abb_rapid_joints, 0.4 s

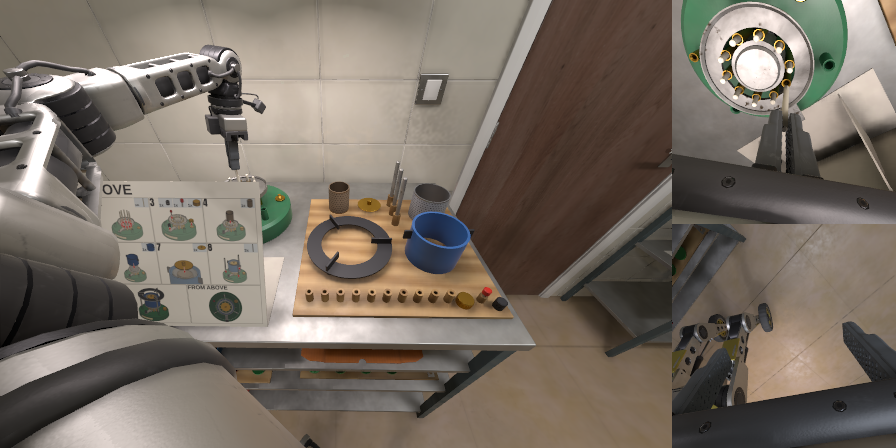R joints 138 103 -115 134 -81 113 -145, 250 -379 214, 0 0 -100, 0 -100 0, 110. L joints 114 69 -110 63 -88 104 -27, 416 556 217, -16 5 -99, -34 -94 0, 6. Torso joints 457. Base. Head 33 41. Camera 111 46 479, 63 41 -66, 54 -84 0
T_ROB_R: MoveAbsJ [138.4,103.1,-115.3,134.3,-81.2,112.8,-144.6], vmax, fine, tool0;
T_ROB_R: g_MoveTo 110.0;
T_ROB_L: MoveAbsJ [113.5,68.7,-110.4,63.4,-87.6,104.1,-26.9], vmax, fine, tool0;
T_ROB_L: g_MoveTo 6.1;
Set_torso [457.3];
Set_base [0.0,0.0,0.0];
Set_head [33.0,41.1];

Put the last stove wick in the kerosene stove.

T_ROB_L: MoveAbsJ [111.3,70.6,-110.6,66.6,-88.0,100.6,-25.8], vmax, fine, tool0;
T_ROB_L: g_MoveTo 5.9;
